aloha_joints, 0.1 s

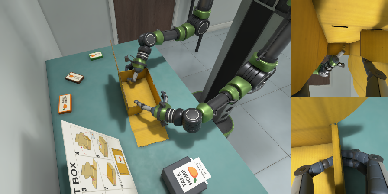R joints -7 -4 101 35 -58 84, 577 -131 24, 58 -10 -81, -16 -99 0, 6, tips 0 -11 129, 12 12 131, -12 12 131. L joints 10 1 85 79 -57 166, 535 78 70, 4 -94 -34, 100 1 9, 125, tips 0 68 148, 12 -74 146, -12 -74 146. Torso joints 614. Base. Camera 771 521 714, -27 -56 -78, -91 41 2
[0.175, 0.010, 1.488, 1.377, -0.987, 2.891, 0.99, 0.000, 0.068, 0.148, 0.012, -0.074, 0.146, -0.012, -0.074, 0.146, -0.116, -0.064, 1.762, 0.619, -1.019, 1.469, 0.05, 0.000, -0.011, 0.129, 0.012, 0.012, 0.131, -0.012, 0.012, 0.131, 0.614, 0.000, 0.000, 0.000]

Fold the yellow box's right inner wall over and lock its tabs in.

[0.175, 0.014, 1.476, 1.370, -0.988, 2.898, 1.00, 0.000, 0.074, 0.146, 0.012, -0.074, 0.147, -0.012, -0.074, 0.146, -0.116, -0.066, 1.760, 0.623, -1.015, 1.464, 0.00, 0.000, -0.009, 0.127, 0.012, 0.010, 0.130, -0.012, 0.009, 0.129, 0.614, 0.000, 0.000, 0.000]
